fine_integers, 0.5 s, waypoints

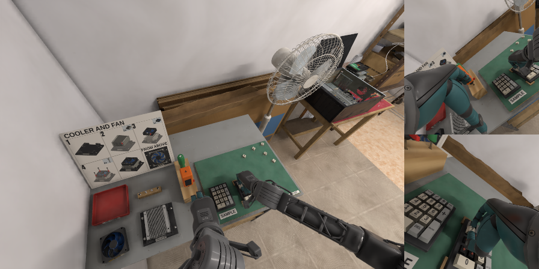R 437 -257 35, 1 -1 -100, 100 8 1, 4, tips 18 33 106, 18 59 108, 7 45 63, -11 43 56. L 314 -53 248, 0 0 -100, -100 0 0, 96, tips 15 12 123, 21 -106 124, 4 -106 125, -13 -107 122. Base. Camera 231 -17 799, 57 -14 -81, -23 -97 0
43678,-25702,3469,21226,23049,-4,434,1778,3298,10620,1836,5929,10793,674,4534,6251,-1073,4300,5568,31373,-5251,24769,22213,-22210,-3,9600,1504,1197,12309,2111,-10564,12424,396,-10618,12530,-1255,-10689,12155,0,0,0

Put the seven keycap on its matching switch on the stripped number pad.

43672,-25711,3483,21224,23047,-7,1095,1759,2816,10680,1815,6332,10788,677,4456,6318,-1076,4303,5560,31373,-5251,24773,22213,-22210,-2,9600,1504,1197,12309,2111,-10564,12424,396,-10617,12530,-1255,-10689,12155,-1,0,0
